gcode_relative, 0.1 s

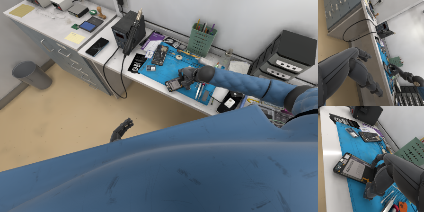R 471 -262 759, 0 5 -100, 100 -2 0, 29, tips 18 15 108, 27 78 109, 6 43 75, -13 40 67. L 266 69 787, 24 -97 8, -91 -19 37, 96, tips 17 13 122, 29 -106 123, 6 -107 125, -18 -107 121. Head -15 66. Camera 104 -16 1370, 39 -10 -91, -26 -97 0

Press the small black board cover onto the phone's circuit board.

T1 G91 G1 X0.1 Y-0.1 Z0.4 A-0.1 B0.6 C0.0 S29.8
